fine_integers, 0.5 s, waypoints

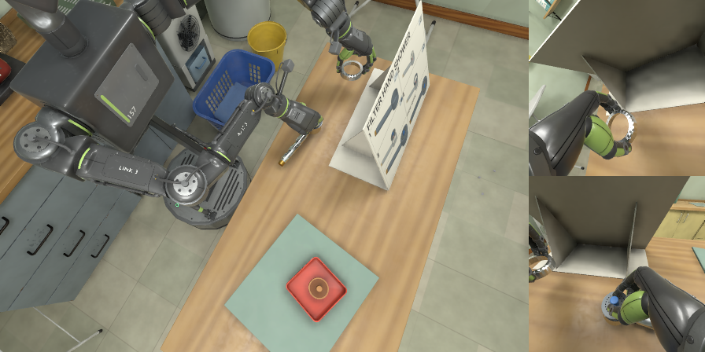R 544 201 64, 15 53 -83, 96 -27 -1, 5, tips 16 33 124, 16 61 125, 7 44 65, -10 42 58, -22 41 52. L 607 383 101, 1 -1 -100, -94 -35 0, 61, tips 15 -7 124, 24 -83 125, 6 -84 126, -10 -43 56, -22 -41 51. Base. Camera 631 -249 783, -21 27 -94, 92 38 -9
54411,20080,6422,-21653,-16306,-6461,483,1630,3279,12424,1597,6099,12546,692,4426,6485,-993,4246,5782,-2179,4140,5236,60690,38252,10144,25781,-17928,114,6123,1486,-703,12438,2392,-8254,12542,638,-8399,12580,-1002,-4297,5592,-2192,-4150,5102,0,0,0

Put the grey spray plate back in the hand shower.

54433,20141,5853,-20749,-15641,-7765,0,1645,3739,12306,1665,5596,12416,680,4420,6554,-1023,4221,5836,-2115,4090,5348,60669,38287,10161,25899,-17844,60,4689,1886,-4603,11638,2273,-6345,12325,574,-6518,12129,-1032,-4237,5618,-2120,-4067,5174,-9,-1,1
